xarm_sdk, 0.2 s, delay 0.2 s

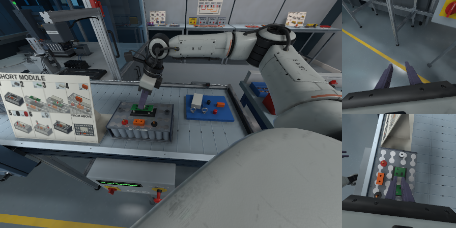R 538 -175 990, 25 29 -92, 76 -65 0, 15. L 234 359 585, 64 0 -77, 0 -100 0, 44. Base. Head -36 45. Camera 136 -48 1329, 57 -42 -71, -59 -81 0
right.set_servo_cartesian([537.8, -175.0, 990.4, -179.8, -22.8, 49.0])
right.set_gripper_position(99)
left.set_servo_cartesian([233.5, 358.7, 585.0, 180.0, -40.0, 0.0])
left.set_gripper_position(292)
base.move(0.0, 0.0, 0.0)
head.move(-36.1, 45.0)

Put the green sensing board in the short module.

right.set_servo_cartesian([536.6, -176.6, 976.7, -179.8, -22.8, 49.0])
right.set_gripper_position(61)
left.set_servo_cartesian([233.8, 358.5, 585.0, 180.0, -40.0, 0.0])
